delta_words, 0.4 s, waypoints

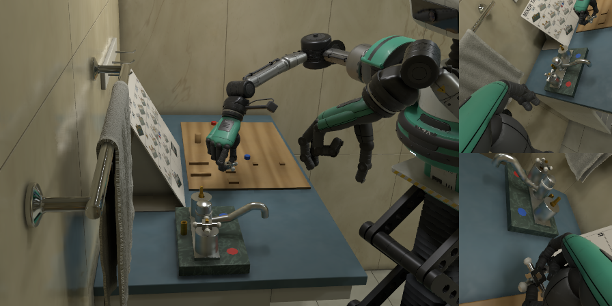R 23 594 1273, 1 100 0, -41 1 -91, 14, tips 17 26 107, 18 65 108, 7 45 63, -10 42 56, -22 42 51. L 194 349 775, 0 100 0, 83 0 -56, 69, tips 15 -4 125, 24 -89 126, 6 -89 126, -10 -40 66, -21 -39 60. Base. Camera 669, 2 39 92, 100 -5 0

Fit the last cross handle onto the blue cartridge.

R left 53 up 47 near 143 cw 24 close 14t500503498i501493498m500500500r500499500l500500500 L right 0 tipaway 0 close 1t500500500i500500500m500500500r500500500l500500500
